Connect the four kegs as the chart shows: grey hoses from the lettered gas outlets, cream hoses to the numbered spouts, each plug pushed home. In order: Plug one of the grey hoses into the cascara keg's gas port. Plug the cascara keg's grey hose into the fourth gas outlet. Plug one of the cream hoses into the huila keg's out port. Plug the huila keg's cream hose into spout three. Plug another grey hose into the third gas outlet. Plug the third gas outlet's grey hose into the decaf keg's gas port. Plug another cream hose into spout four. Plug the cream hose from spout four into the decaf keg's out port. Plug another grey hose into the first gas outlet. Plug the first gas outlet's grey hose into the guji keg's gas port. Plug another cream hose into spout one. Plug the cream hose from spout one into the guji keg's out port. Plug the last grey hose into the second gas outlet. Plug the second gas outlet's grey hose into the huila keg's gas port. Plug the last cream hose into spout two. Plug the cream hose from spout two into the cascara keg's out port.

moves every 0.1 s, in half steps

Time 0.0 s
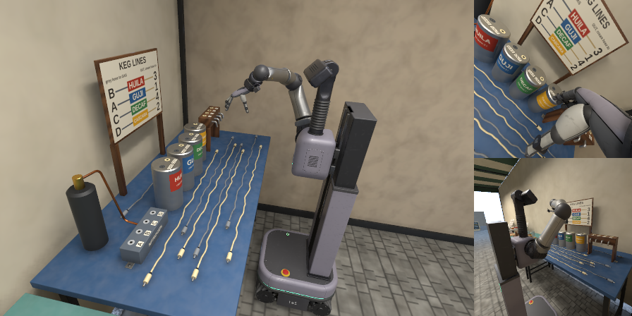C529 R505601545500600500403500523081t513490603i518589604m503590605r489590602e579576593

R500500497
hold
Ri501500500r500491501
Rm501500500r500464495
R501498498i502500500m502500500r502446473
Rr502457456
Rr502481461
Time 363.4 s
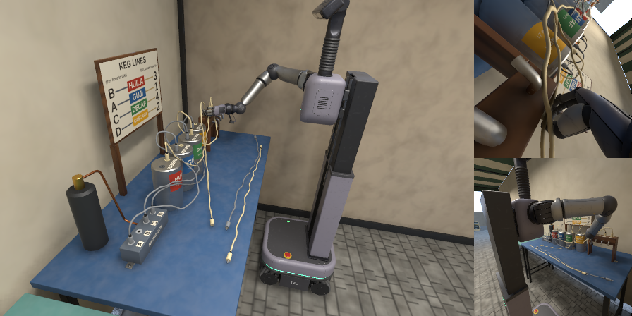C529 R462626606409513539459485410011t511527604i520551605m505550605r492535550e559572640

Rt503493500i500507499m501509499r500499505
Rt502493500i500506500m500507500r500499505
Rt502494500m500503500
R500500500i499501501
R503500500
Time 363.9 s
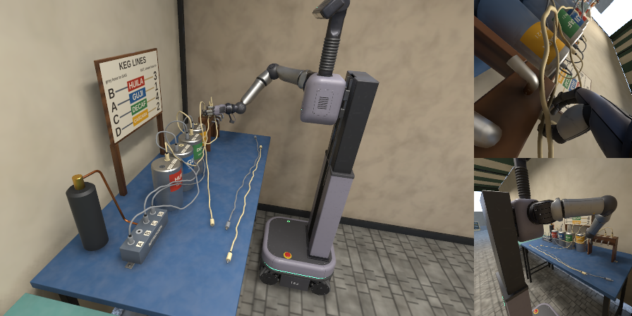C529 R462625606409513539459485410026t513520604i520558605m505558605r492534556e559572640

R511500496t501498501i500499500
R522498491
R538488484
R553476477t501500500e529486522
R568456471t501501500e543476533
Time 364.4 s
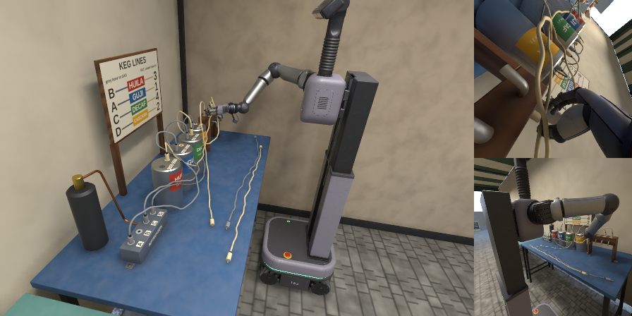C529 R468624604409513539459485410027t513519605i520557605m505558605r492534556e562571642

R576438467
R570430471t500502500
R558440474
R538460484
hold
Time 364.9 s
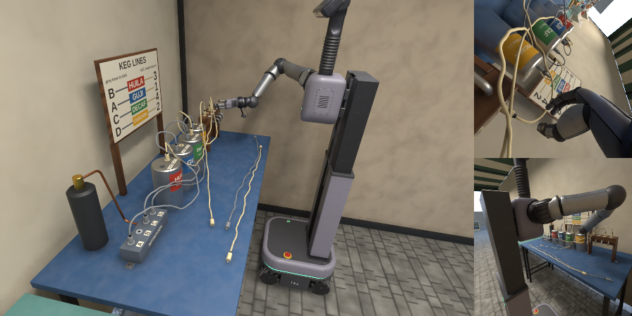C529 R479613599409513539459485410025t513521605i520557605m505558605r492534556e570565647

hold
R502496497
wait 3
R501498488496498495500t499503500i500498500m500497500
R501496476491498485500t500505499m500499500
R504494455480496470500t500502500m500498500
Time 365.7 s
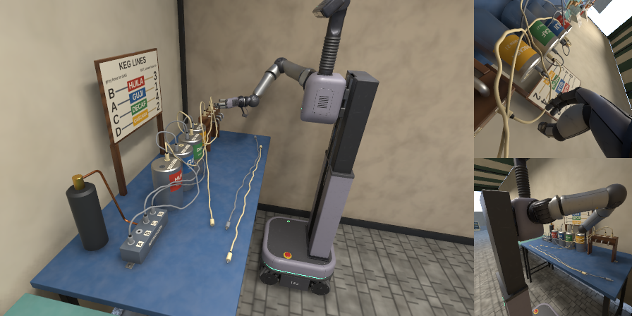C529 R480613598409516538460485410021t513523605i520556605m505556605r492534556e570564647

R504494435471496455500t500505499i499498500m500498500r500500499
R507492419463494444500t501510497i499495498m500495498r500500498
R508492408459494436500t500499500i500500501m500499500r500501500
R509492403455492430500i501502501m500501501r500500501
R509492403455494430500
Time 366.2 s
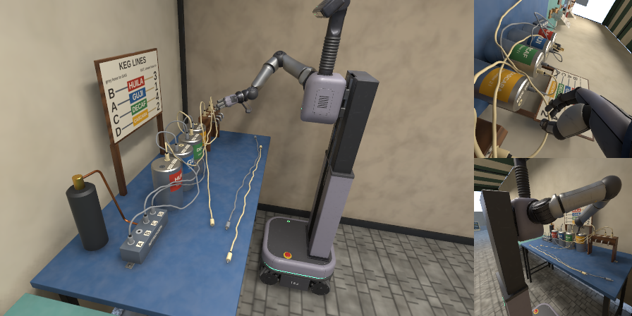C529 R480613583420554527456478413016t513526604i520555606m505554605r492534555e565554641

R507492402454494429500
R507494402455496430500
R506496401456506436500
R507498399458518443500
R508500398462536451500e461462407
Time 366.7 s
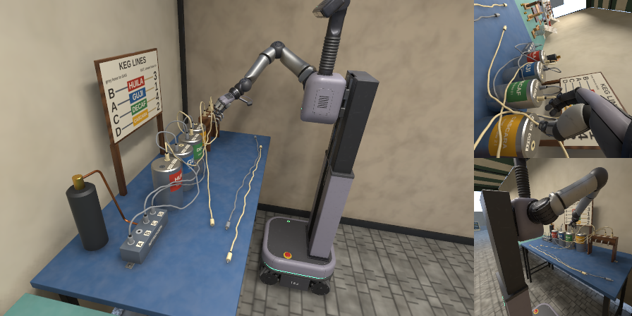C529 R482614564452587504445473421019t513524604i520555606m505555605r492534556e558541627

R508502395467552457500e461468400
R510506395474564462500e461474390
R510506395477570465500e465476382
R512508393480572464500e468484377
R512508396478572466500
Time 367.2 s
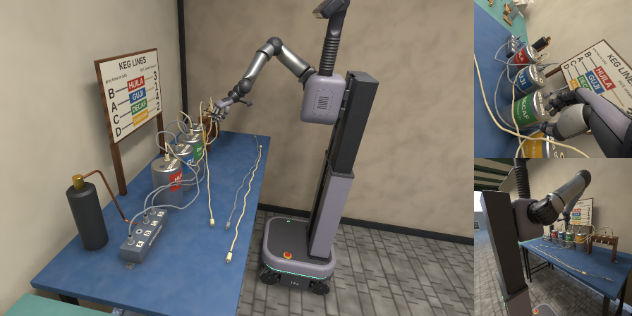C529 R483615544477597499414479454019t513524604i520555606m505555605r492534556e550535606

R511508400480570467500
R512508409482566468500
R510508425485554473500
R511506443487540480500
R507502465
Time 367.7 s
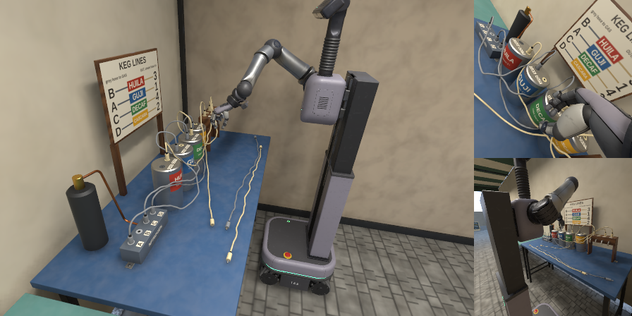C529 R485617527495600493400494495019t513524604i520555606m505555605r492534556e546537588

hold
R502498494498504499500
hold
hold
hold
B499503500
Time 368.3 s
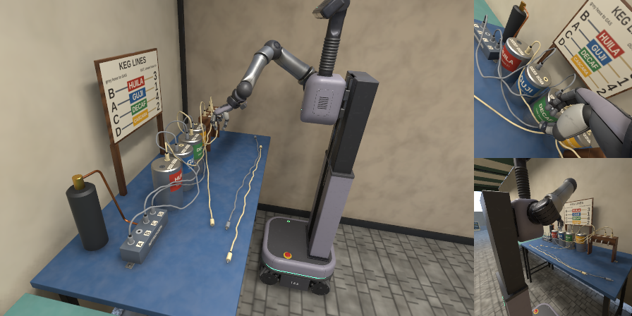C529 R486617525496600491400496500019t513524604i520555606m505555605r492534556e545538586

B498510500
B496521500
B495533500
B493544500
B491553500
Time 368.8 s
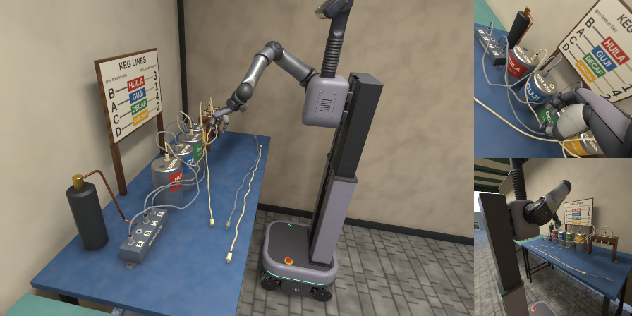C529 R485617513496600491400496500019t513524604i520555606m505555605r492534556e545538573

B489560501
B488564501
B488567501
B488568500
B489567500
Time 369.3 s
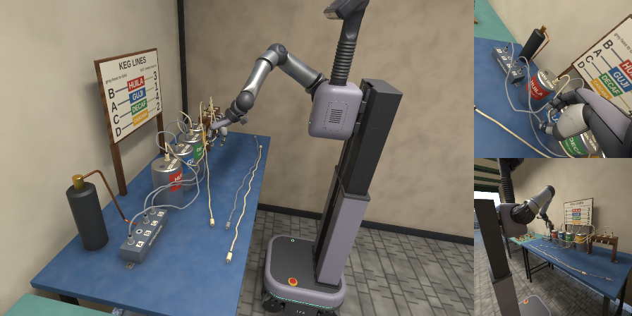C529 R484617479496600491400496500019t513524604i520555606m505555605r492534556e544538540

B489563500
B490558501
B491551501
B493542500
B494531500
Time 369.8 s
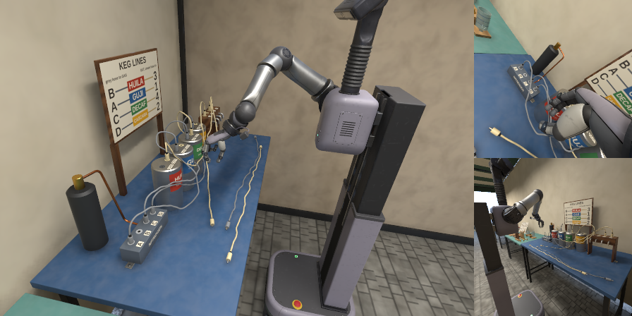C529 R483617448496600492400496499019t513524604i520555606m505555605r492534556e543538510

B496520500
hold
hold
hold
R500512503494492501500 B500501500
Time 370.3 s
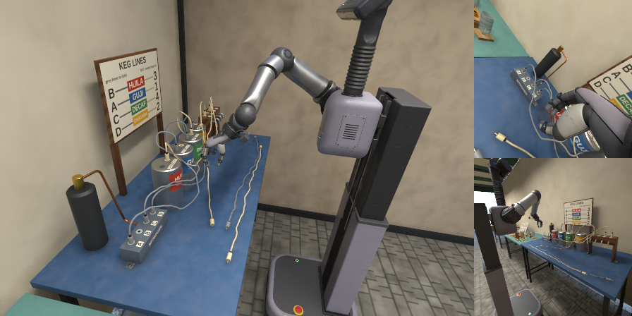C529 R483617445496600491400496499019t513524604i520555606m505555605r492534556e543538505

R500530497487484500500
R496560499476468499500
R493588502466454499500
R493612510461448498500
R495628509464452498500e461630571
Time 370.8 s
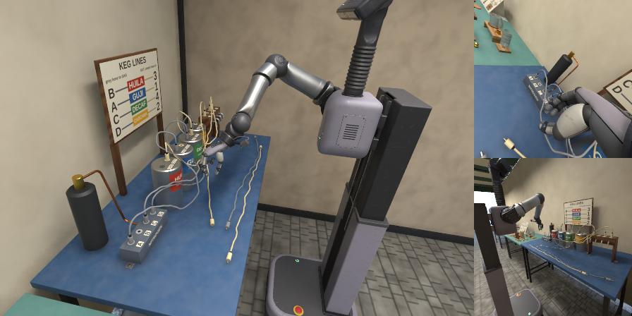C529 R482628444500597476402495480019t513524604i520556606m505555605r492534556e538547513

R500638507483472499500e466638547
R505646506504494501500e473630515
R506646505523518503500e478618473
R508638503535532504500e484596439
R507614500536534505500
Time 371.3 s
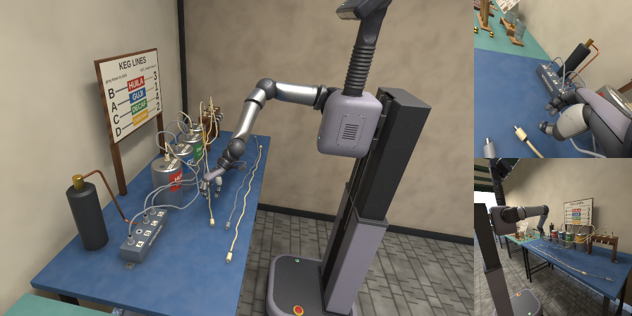C529 R482655445501597477403495475019t513524604i520556606m505555605r492534556e533570515

R507584500531528506500
R504550501520518503500
hold
hold
R502502501
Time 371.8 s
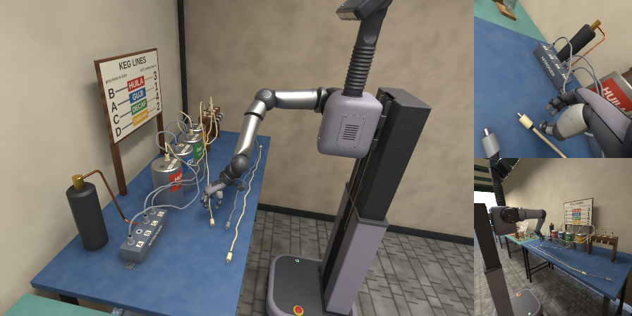C529 R483666446498600490401497487019t513524604i520556606m505555605r492534556e532577507

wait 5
R502500501
hold
hold
hold
hold
R501510498
R500526497
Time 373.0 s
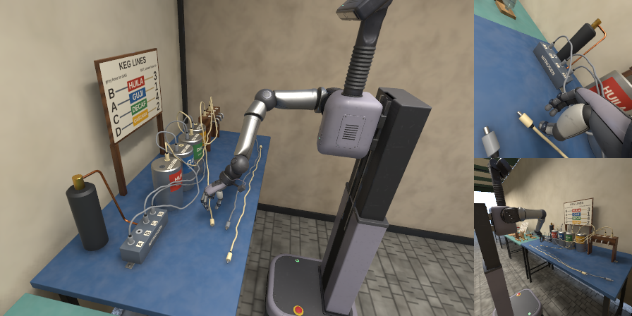C529 R483667446498600491401497487019t513524604i520556606m505555605r492534556e532577507

R501548496
R499562494
R502564494e508558486
R501558496
R502546497
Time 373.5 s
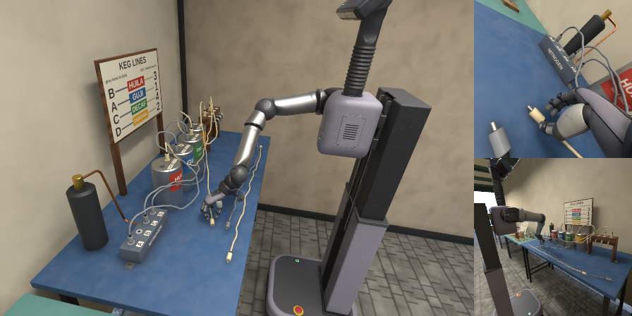C529 R482679445498600491401497487019t513524604i520556606m505555605r492534556e533586504

R501534498
R501524498
R501516498
R501510498
R503508500500498500500
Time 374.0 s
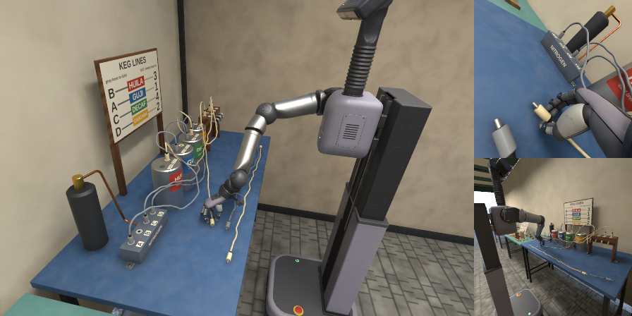C529 R482682445498600491401496487019t513524604i520556606m505555605r492534556e534590502

hold
hold
R501508498500500500500
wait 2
R501502498t500499501
R503498500t500503501i500494500m500496501
Rt500504500i500493499m500495500
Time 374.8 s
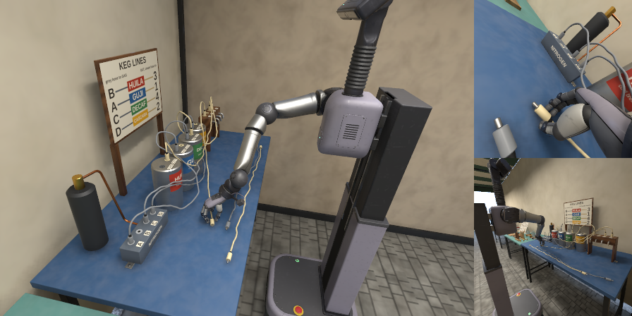C529 R483682445498600491401496487018t513524605i520554606m505554605r492534556e534590502

R502498501t500505500i499493499m500494500
Rt500501500i499498500m500494500
R500498500m500495500
Rm500494499
Rt501509498i500495499m500498499r500500499
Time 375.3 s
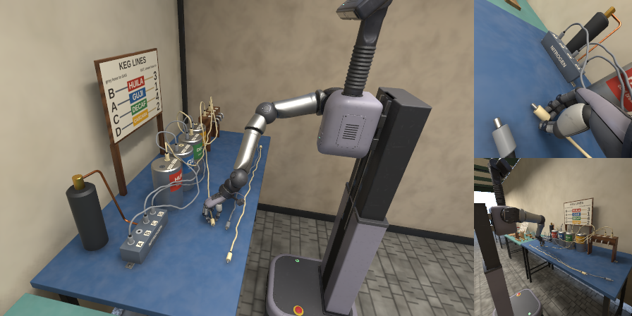C529 R482682445498600491401496487012t512524605i520551606m506547606r492534556e534590503

Rt501515495i499493497m499496497r500500498
Rt501516495i499492497m499495497r500500497
Rt501514496
Rr500500498
Rt502514496r500500498
